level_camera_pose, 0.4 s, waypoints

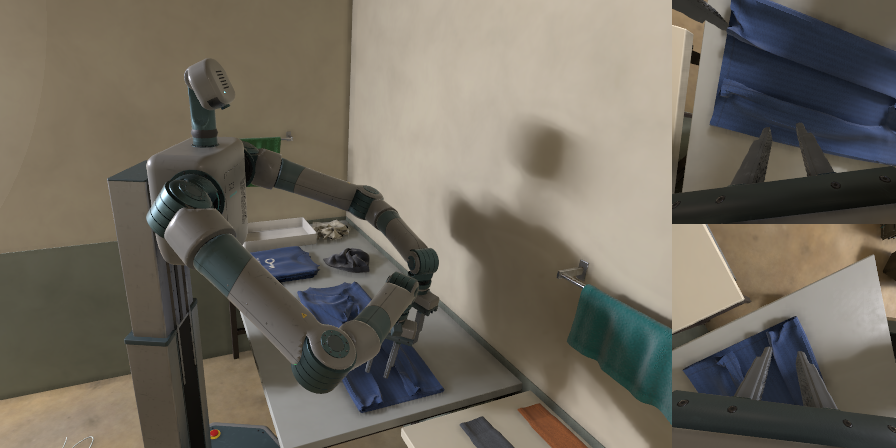R 129 792 971, -17 98 4, -96 -17 22, 40. L 234 788 1125, -7 99 8, -68 -11 72, 40. Base. Camera 900, 1 36 93, 100 -2 0
R532698493483598504404483522040 L558697531493599508432489572040 B500500500

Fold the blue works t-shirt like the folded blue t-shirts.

R529701489495600507423492563043 L566700519499600502446498584041
